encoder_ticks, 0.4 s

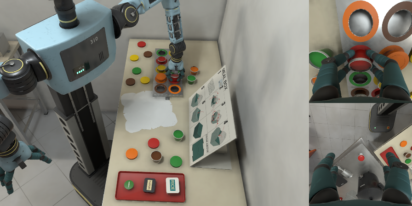R joints 85 114 -72 139 101 -97 -64, 269 -392 373, 0 0 -100, 0 100 0, 112, tips 19 -66 131, 19 66 131, -19 66 131, -19 -66 131. L joints 30 100 -101 105 74 -19 54, 152 511 39, 0 -1 -100, -77 -64 1, 23, tips 19 19 130, 19 -20 130, -19 -26 131, -19 26 131. Torso joints 896. Base. Camera 805 -406 1134, -43 48 -76, 75 66 0
3015,3344,1225,3625,3199,943,1316,112,19,-66,131,19,66,131,-19,66,131,-19,-66,131,2386,3187,894,3242,2895,1829,2662,23,19,19,130,19,-20,130,-19,-26,131,-19,26,131,896,0,0,2048

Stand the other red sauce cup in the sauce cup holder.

3015,3344,1225,3625,3199,943,1316,112,19,-66,131,19,66,131,-19,66,131,-19,-66,131,2384,3184,892,3238,2895,1833,2662,24,19,20,130,19,-21,130,-19,-27,131,-19,27,131,896,0,0,2048
